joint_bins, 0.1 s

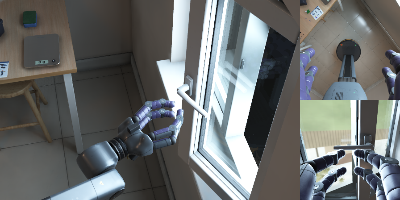R joints 76 128 -106 117 -77 -29 75, 509 -664 1342, 94 -34 0, 34 94 0, 18, tips 22 -19 176, 22 18 176, -22 18 176, -22 -18 176. L joints 142 26 -107 88 -44 99 -30, 452 -22 1569, 0 0 -100, 0 -100 0, 151, tips 22 88 176, 22 -88 176, -22 -88 176, -22 88 176. Torso joints 878. Camera -279 -1078 2431, 55 35 -76, 53 -84 1

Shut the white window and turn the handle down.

128 122 130 123 133 129 124 30 128 128 128 128 128 128 128 128 128 128 128 128 128 128 128 128 128 128 128 255 128 128 128 128 128 128 128 128 128 128 128 128 128
